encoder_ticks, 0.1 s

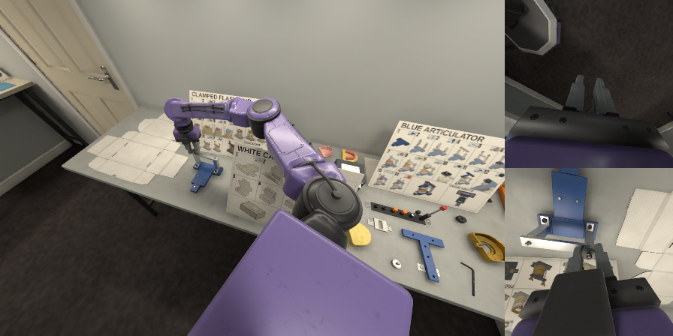R joints 92 39 76 59 -53 -96 -80, 634 -329 118, 0 0 -100, 79 61 0, 25. L joints 150 91 37 120 -47 -120 27, 400 400 212, 0 0 -100, 69 72 0, 20. Torso joints 814. Base. Head -53 52. Camera 95 -60 673, 37 -49 -79, -80 -60 0
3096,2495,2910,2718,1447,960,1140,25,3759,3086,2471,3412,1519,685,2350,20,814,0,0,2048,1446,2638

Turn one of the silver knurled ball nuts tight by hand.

3118,2490,2867,2719,1468,981,1533,0,3758,3086,2470,3412,1518,686,2349,20,815,0,0,2048,1446,2638
